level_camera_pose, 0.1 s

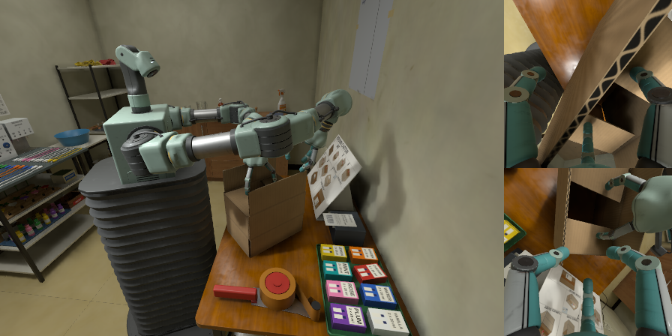R 160 353 772, -41 90 17, -21 -27 94, 64, tips 0 -40 146, 35 20 146, -35 20 147. L 1 461 809, 0 100 0, 100 0 6, 133, tips 0 75 147, 66 -38 147, -63 -37 147. Base. Camera 662, -1 44 90, 100 3 0
R540588443459590517479473594064t500500500i500500500m500500500 L500615452500600500600500506133t500500500i500500500m500500500 B500500500

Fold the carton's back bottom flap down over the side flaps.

R542588429458585531504467594064t500499500 L500616452499600500600501505135m499499500
